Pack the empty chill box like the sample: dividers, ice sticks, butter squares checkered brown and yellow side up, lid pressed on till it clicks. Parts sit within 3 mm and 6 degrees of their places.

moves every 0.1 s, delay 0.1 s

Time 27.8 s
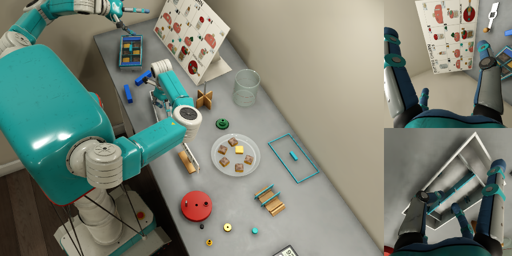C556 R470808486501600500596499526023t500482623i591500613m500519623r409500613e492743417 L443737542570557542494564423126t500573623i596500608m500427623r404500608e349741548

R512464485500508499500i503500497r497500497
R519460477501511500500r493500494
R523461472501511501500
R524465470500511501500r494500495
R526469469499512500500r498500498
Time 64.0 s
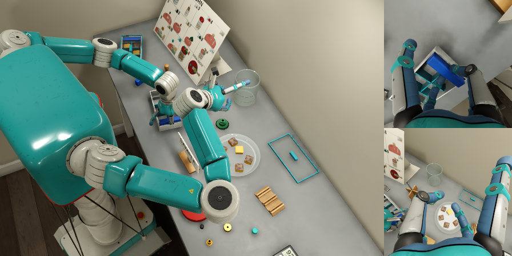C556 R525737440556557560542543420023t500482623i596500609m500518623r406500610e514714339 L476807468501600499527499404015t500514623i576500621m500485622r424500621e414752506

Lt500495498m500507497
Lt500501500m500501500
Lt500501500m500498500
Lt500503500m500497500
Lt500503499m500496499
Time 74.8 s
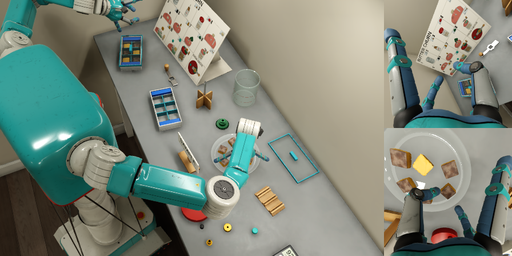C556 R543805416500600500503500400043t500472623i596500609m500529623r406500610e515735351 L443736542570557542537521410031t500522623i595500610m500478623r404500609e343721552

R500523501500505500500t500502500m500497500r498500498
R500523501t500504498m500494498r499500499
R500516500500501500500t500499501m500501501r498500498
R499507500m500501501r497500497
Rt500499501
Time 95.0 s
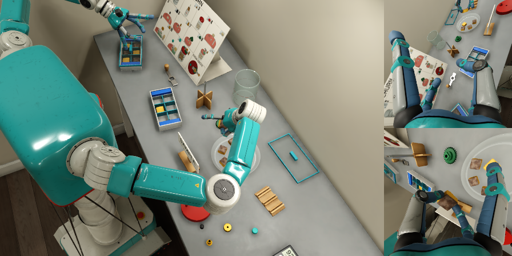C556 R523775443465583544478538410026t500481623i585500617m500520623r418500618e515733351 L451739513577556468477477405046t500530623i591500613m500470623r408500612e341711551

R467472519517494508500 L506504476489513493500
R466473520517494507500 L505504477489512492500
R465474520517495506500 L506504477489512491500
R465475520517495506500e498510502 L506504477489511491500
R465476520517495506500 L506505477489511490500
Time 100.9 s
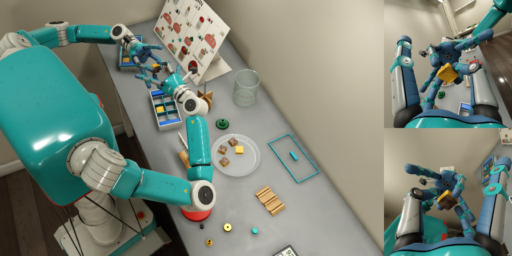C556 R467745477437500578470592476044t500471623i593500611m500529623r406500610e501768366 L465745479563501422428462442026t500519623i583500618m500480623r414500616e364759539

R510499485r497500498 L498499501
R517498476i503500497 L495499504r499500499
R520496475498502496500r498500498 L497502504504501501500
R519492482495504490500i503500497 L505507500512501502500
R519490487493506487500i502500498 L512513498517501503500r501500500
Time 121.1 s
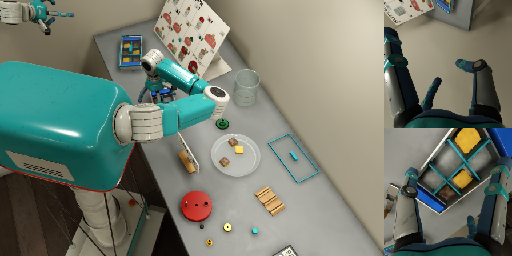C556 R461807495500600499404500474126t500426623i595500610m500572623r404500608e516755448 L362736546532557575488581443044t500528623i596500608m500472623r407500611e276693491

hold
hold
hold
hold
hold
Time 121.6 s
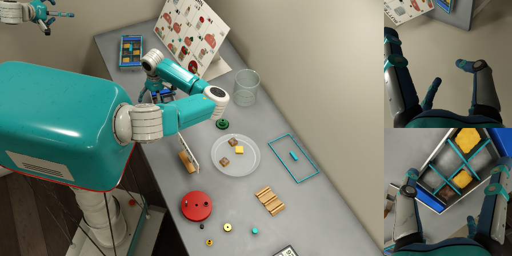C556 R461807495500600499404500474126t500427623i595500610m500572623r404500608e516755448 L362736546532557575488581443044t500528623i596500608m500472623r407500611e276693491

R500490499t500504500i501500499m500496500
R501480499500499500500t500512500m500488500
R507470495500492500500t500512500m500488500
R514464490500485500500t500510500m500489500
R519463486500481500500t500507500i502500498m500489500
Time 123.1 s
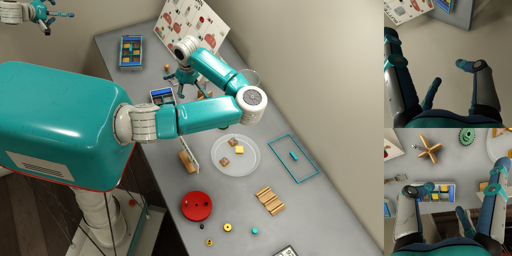C556 R495771473500600500452500412058t500460624i594500611m500531624r404500609e540722419 L362736546532557575488581443044t500528623i596500608m500472623r407500611e276693491

R536501476499481500500t500503499i502500498m500493498r501500501
R536506477500481499500t500502500m500499500r500500499
R534510478500481499500t500502500m500498500r501500500
R533514479500481500500t500506499i500500499m500496499r503500502
R532518479500481500500t500500501i503500498m500500501r499500499
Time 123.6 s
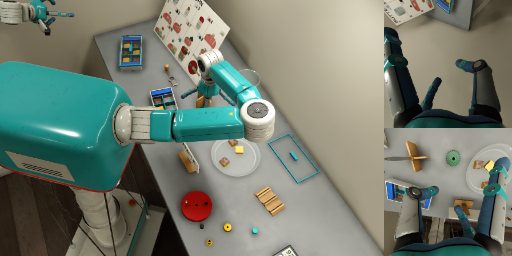C556 R515775461500600500486500401045t500469623i594500611m500527623r405500609e542709396 L362736546532557575488581443044t500528623i596500608m500472623r407500611e276693491

R530522480500480499500t500503499i502500498m500496499r499500500
R529525482500480499500t500500501i503500497m500503501
R526528483500481500500t500501500i503500497r499500500
R524531484500481500500i502500498
R522534486500481500500i502500498
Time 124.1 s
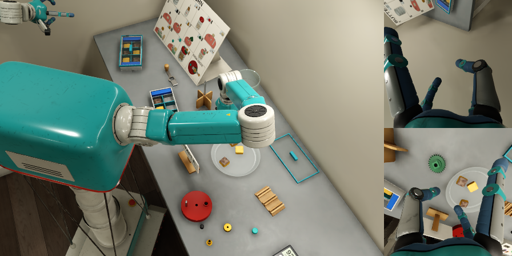C556 R530789451500600500522500402043t500471623i592500612m500527623r404500609e539701387 L362736546532557575488581443044t500528623i596500608m500472623r407500611e276693491

R519534489500481500500r499500499
R514528491500481499500i502500498
R508520494500482499500
R503510497500489500500
hold
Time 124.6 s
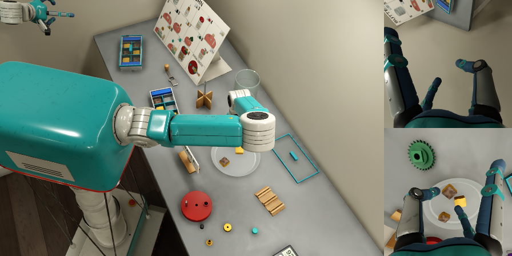C556 R538804446500600500554500416043t500471623i590500614m500528623r405500610e541708387 L362736546532557575488581443044t500528623i596500608m500472623r407500611e276693491

R500499499
hold
R500500499t500503500i506500495m500498500r499500499
R501510497500501500500t500503499m500495498
R502520495500502500500t500502500m500498500
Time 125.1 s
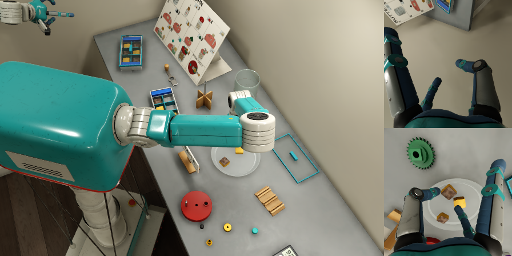C556 R538805445500600500554500416041t500473623i592500613m500527623r405500610e541708387 L362736546532557575488581443044t500528623i596500608m500472623r407500611e276693491

R502521496t500502499m500496499r499500499
R501515499t500499501m500502501
R500507499t500503499m500496499r499500499
R499503498t500504499i497500502m500498500r502500501
Rt500499501i501500499m500506503r497500497
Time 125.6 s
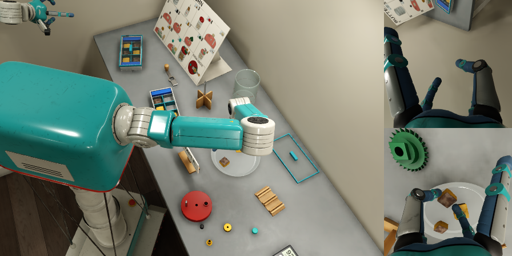C556 R539813444500600500553500415030t500476622i595500610m500519620r407500611e542714387 L362736546532557575488581443044t500528623i596500608m500472623r407500611e276693491

Rm500509503r497500497
Rm500509503r498500498
Rm500504502r498500498
Rt500497500m500500501
Rm500498499r498500498
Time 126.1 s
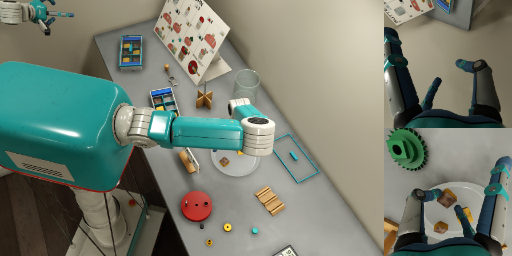C556 R539814444500600500553500415039t500476623i595500610m500528624r409500613e542715387 L362736546532557575488581443044t500528623i596500608m500472623r407500611e276693491

Rt500497501m500498499
hold
hold
Rr496500497
hold
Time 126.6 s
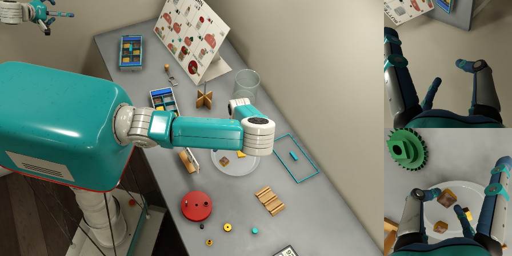C556 R539814444500600500553500415038t500474623i595500610m500526623r410500614e542715387 L362736546532557575488581443044t500528623i596500608m500472623r407500611e276693491

hold
Rr497500497
Rt500502500m500497500r497500497
Rt500506500m500495500
Rm500495500
Rt500506500m500495500
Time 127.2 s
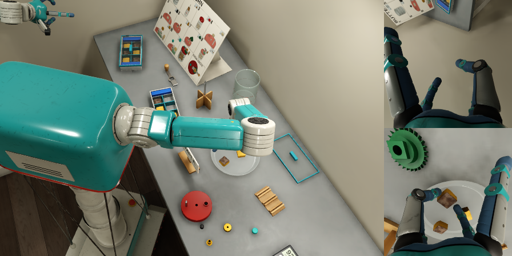C556 R539814444500600500553500415033t500477624i595500610m500523623r407500612e542715387 L362736546532557575488581443044t500528623i596500608m500472623r407500611e276693491

Rt500504498i500500499m500494498r497500498
Rt500502500i501500499m500498500r497500497
Rt500503498m500496498
Rt500505498i499500500m500493497r501500501
Ri498500502r505500504
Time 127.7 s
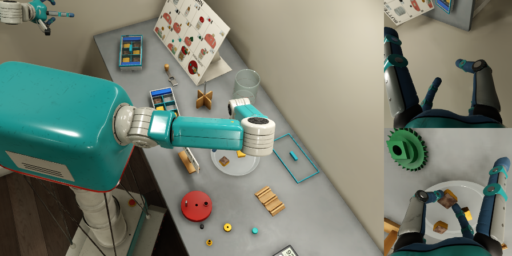C556 R539814444500600500553500415026t500480623i594500611m500520623r405500610e542715387 L362736546532557575488581443044t500528623i596500608m500472623r407500611e276693491

R500491499i497500502
R499479500i498500501r505500504
R494465503500494500500i499500501r505500504
R488455507500487500500i496500503r505500504
R483451510500484500500i495500503r503500502
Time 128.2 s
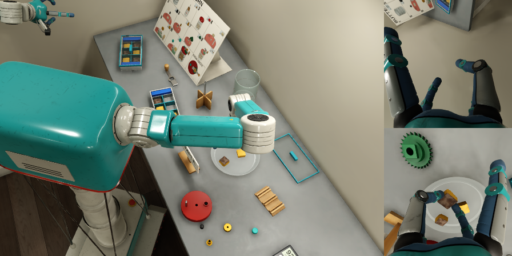C556 R537803445500600500558500419025t500481623i590500614m500519623r411500615e540705386 L362736546532557575488581443044t500528623i596500608m500472623r407500611e276693491

R480452512500483500500i498500501r500500499
R476455515500483500500i499500501
R473458517500484500500i497500502
R469463520500484500500i497500502
R466468522500484500500i500500499
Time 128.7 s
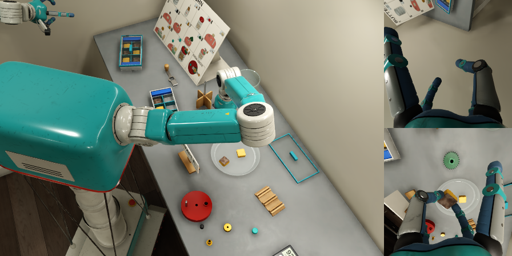C556 R526780453500600500579500438025t500481623i586500616m500519623r416500618e539699386 L362736546532557575488581443044t500528623i596500608m500472623r407500611e276693491

R462475525500484500500i500500499
R459482527500484500500i499500500
R458492528500483500500
R458501528500483500500
R459511528500484500500
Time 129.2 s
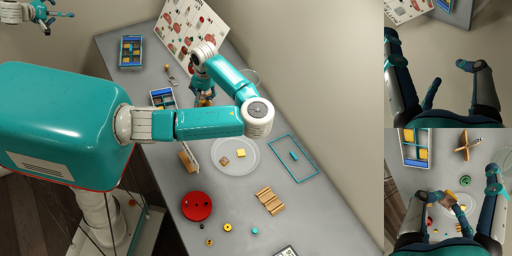C556 R503769468500600500595500470025t500481623i583500617m500519623r416500618e542720410 L362736546532557575488581443044t500528623i596500608m500472623r407500611e276693491

R460520527500484500500
R464528524500484500500
R468534521500484500500
R473539518500484500500
R477541515500483500500
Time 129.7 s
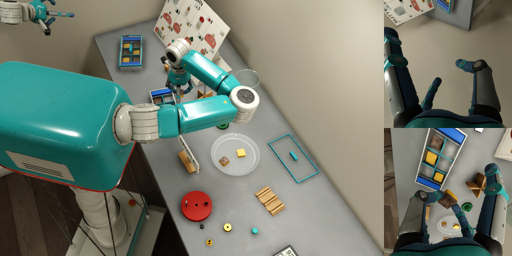C556 R484782481500600500600500497025t500481623i583500618m500519623r416500618e535735430 L362736546532557575488581443044t500528623i596500608m500472623r407500611e276693491

R482537511500483501500
R488528507501484500500
R494516503501489500500
hold
hold
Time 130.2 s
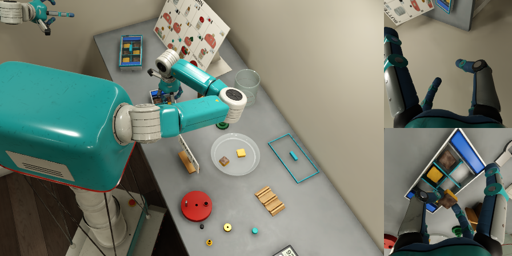C556 R476799487500600500597500526025t500481623i583500618m500519623r416500618e529745437 L362736546532557575488581443044t500528623i596500608m500472623r407500611e276693491

hold
hold
R500508501
R500517502499500501500
R500516501
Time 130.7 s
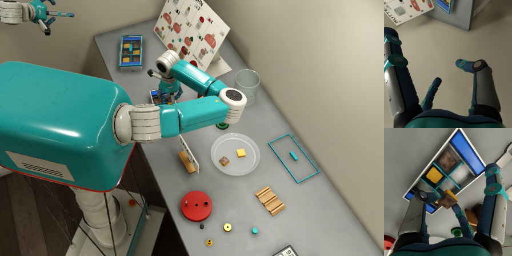C556 R476801487500600500597500526025t500481623i583500618m500519623r416500618e529745437 L362736546532557575488581443044t500528623i596500608m500472623r407500611e276693491

R500510500
R500505499
hold
hold
hold
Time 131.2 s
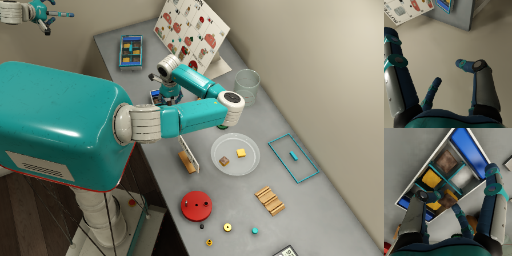C556 R476807487499600499596501526025t500481623i583500618m500519623r416500618e528748436 L362736546532557575488581443044t500528623i596500608m500472623r407500611e276693491

Rt500502500m500497499r498500499
Rt500490504i504500498m500510504r496500497
Rt500470506i507500495m500531506r492500494
Rt500457503i509500494m500541503r494500495
Rt500460497i509500493m500540498r493500495
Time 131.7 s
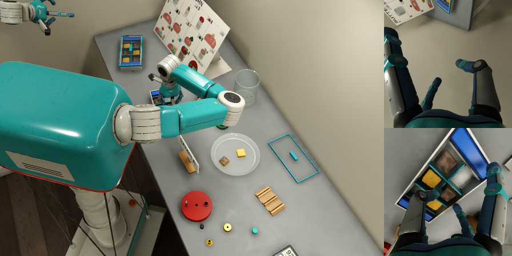C556 R476807487499600499596501526045t500470627i586500616m500529627r413500616e528748436 L362736546532557575488581443044t500528623i596500608m500472623r407500611e276693491

Rt500474494m500529494r494500495
Rt500486495i505500496m500517495
Rr497500497
hold
hold
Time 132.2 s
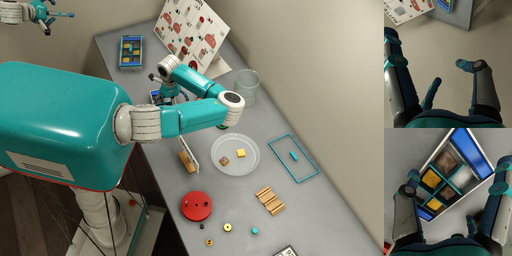C556 R476806487499600499596501526126t500428623i596500608m500571623r405500609e528748436 L362736546532557575488581443044t500528623i596500608m500472623r407500611e276693491

hold
hold
hold
hold
hold
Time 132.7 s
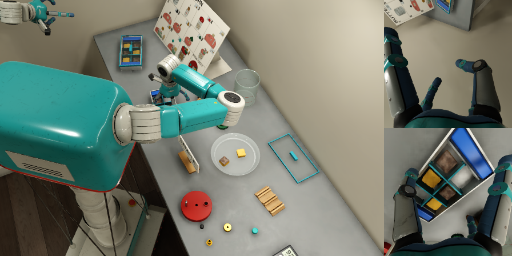C556 R476807487499600499597501526126t500427623i597500608m500572623r404500608e528748436 L362736546532557575488581443044t500528623i596500608m500472623r407500611e276693491

hold
hold
hold
hold
R499490499t500509500m500491500
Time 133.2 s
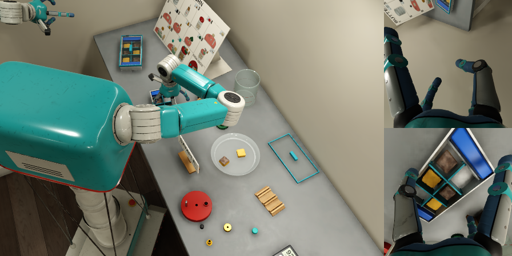C556 R476807487499600499597501526126t500427623i597500608m500572623r404500608e528748436 L362736546532557575488581443044t500528623i596500608m500472623r407500611e276693491

R500480497t500513500m500488500
R505472485500496499500t500512500m500488500
R511469471500491500500t500509500m500489500
R521471467500489500500t500507500m500489500
R531477469500490500500t500506500m500489500
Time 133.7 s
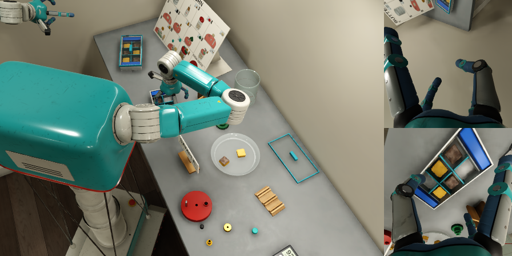C556 R479794479499600499594501534102t500442623i597500608m500557623r404500608e535738429 L362736546532557575488581443044t500528623i596500608m500472623r407500611e276693491

R538483473500490500500t500505500m500489500
R542488476500490500500t500506500m500489500
R544492477500491499500t500507500m500488500
R545494478500492499500t500508500m500488500
R545497478500493500500t500508500m500488500
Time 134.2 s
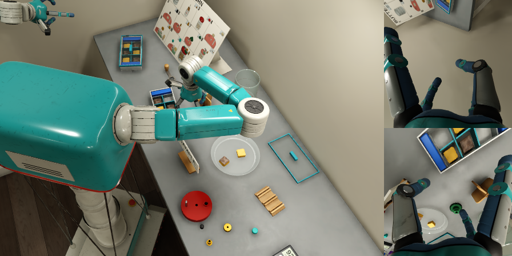C556 R502788466500600500586500551076t500452623i597500608m500541623r404500608e543720404 L363736546532557575488581443044t500528623i596500608m500472623r407500611e276693491

R544500477500493500500t500508500m500493500
R543502474500494499500t500511500m500494500
R540503471500494499500t500512500m500496500
R535505466500495500500t500504500
R529508461500496500500t500504499i497500503m500491498r502500502
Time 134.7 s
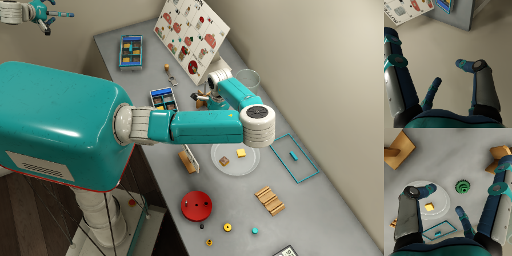C556 R523789453500600500580500559052t500465623i597500608m500531623r404500608e541705389 L363736546532557575488581443044t500528623i596500608m500472623r407500611e276693491

R519511457500497500500t500504500i499500500m500499500r499500500
R508513455500497500500t500504499i499500501m500496499r500500501
R497517456t500506499i498500502m500496499r504500504
R490522460500498500500t500501500i503500498m500502500r501500500
R491523472i502500498r499500499
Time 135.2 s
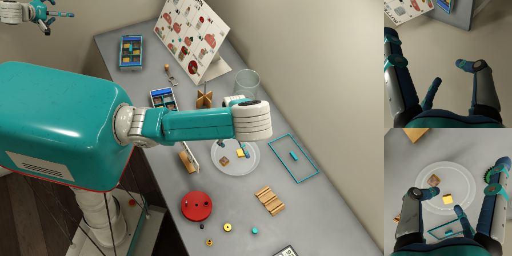C556 R532796430500600500577500564041t500471622i594500611m500525622r405500609e533687382 L362736546532557575488581443044t500528623i596500608m500472623r407500611e276693491

R494520486500499500500t500499501
R497512495i502500498
R499503499
Ri503500497
hold
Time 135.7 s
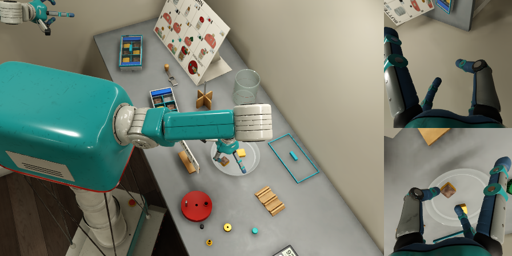C556 R529804422500600500576500565043t500471623i594500611m500528623r403500608e535690382 L362736546532557575488581443044t500528623i596500608m500472623r407500611e276693491

hold
Ri503500497
R500500500
hold
hold
hold
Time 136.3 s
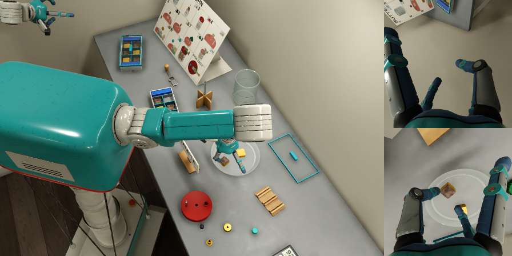C556 R529804422499600500576500565043t500471623i594500610m500528623r403500608e535690382 L362736546532557575488581443044t500528623i596500608m500472623r407500611e276693491

R500510500500501500500
R499521500500502500500
R500522499
R500515499
R500507500
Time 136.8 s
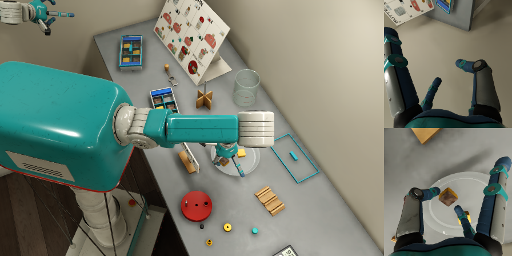C556 R529813422499600500577500564042t500472623i594500610m500528623r404500608e538699382 L363736546532557575488581443044t500528623i596500608m500472623r407500611e276693491

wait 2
Rt500497500
Rt500503500i502500498m500497500
Rm500491500
Rm500496500
Rt500504500m500496500
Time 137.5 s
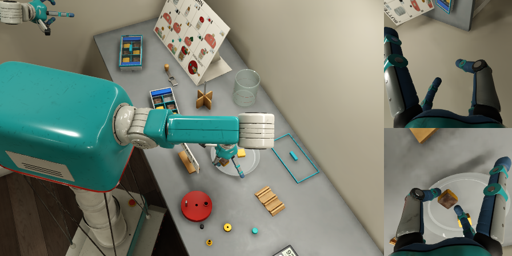C556 R528814422499600500577500564035t500475623i594500611m500524623r404500608e538700382 L362736546532557575488581443044t500528623i596500608m500472623r407500611e276693491

Rt500504500m500496500
Rt500504500
Rt500501500m500498500
Rt500504498i500500499m500493497r504500503
R500497500i498500501r505500504
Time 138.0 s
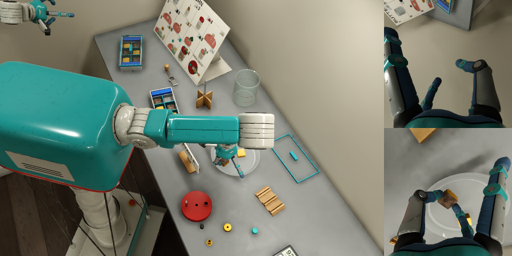C556 R528814422499600500577500564028t500479623i594500611m500520623r404500608e538700382 L362736546532557575488581443044t500528623i596500608m500472623r407500611e276693491

R500488499t500504499i497500502r505500504
R500478502500501500500i498500501m500495498r505500504
R503469515500503499500t500504499r505500504
R506465530500505500500i502500499r505500504
R498468539500506500500r506500504
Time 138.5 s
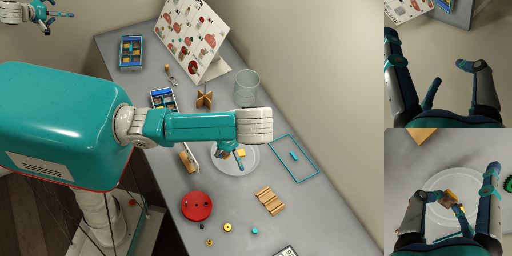C556 R529804427500600500579500561025t500480623i586500617m500519622r411500614e536693382 L362736546532557575488581443044t500528623i596500608m500472623r407500611e276693491

R488472542500506500500
R478478542500506500500
R472483541500506500500
R467487539500507500500e513539525
R464490538500507500500e511540532
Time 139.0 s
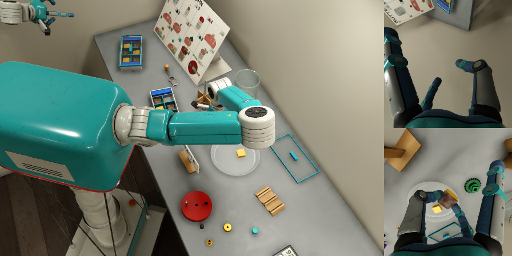C556 R518791452500600500586500551025t500480623i589500615m500519622r416500618e541707390 L363736546532557575488581443044t500528623i596500608m500472623r407500611e276693491

R461494536501506500500
R459497533501506501500
R458499530500506501500
R456501528500506500500
R453504525500507500500
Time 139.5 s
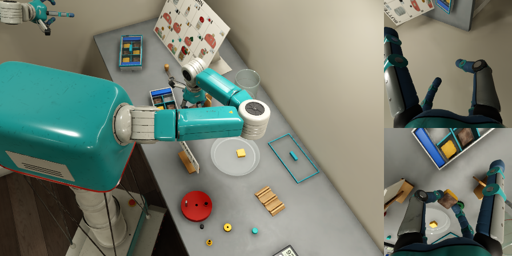C556 R497790469500600500591500542025t500480623i589500614m500519622r416500618e542726409 L363736546532557575488581443044t500528623i596500608m500472623r407500611e276693491

R451508520500507500500
R451513511501506500500
R453517502501506501500
R464516494500506501500
R477513490500506500500
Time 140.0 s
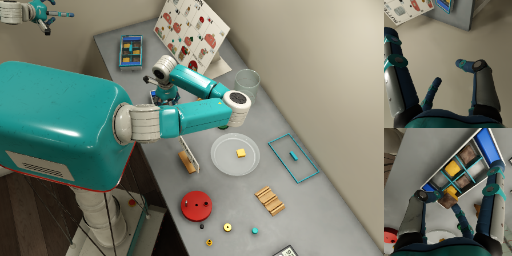C556 R470797475500600500596500529025t500480623i589500614m500519622r416500618e530745434 L362736546532557575488581443044t500528623i596500608m500472623r407500611e276693491

R489507492
hold
hold
hold
R502509500499501501500
R503517500499501502500
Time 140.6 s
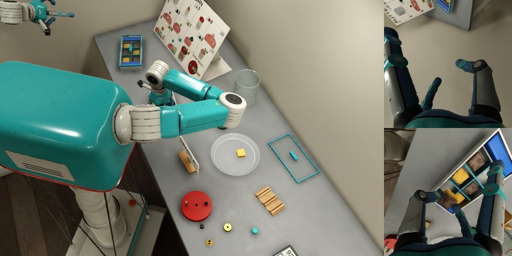C556 R467799473500600500596500527025t500480623i589500614m500519622r416500618e529748434 L363736546532557575488581443044t500528623i596500608m500472623r407500611e276693491

R502516499
R500510499
R500505499
hold
Rt500505498i499500501m500496499r501500501
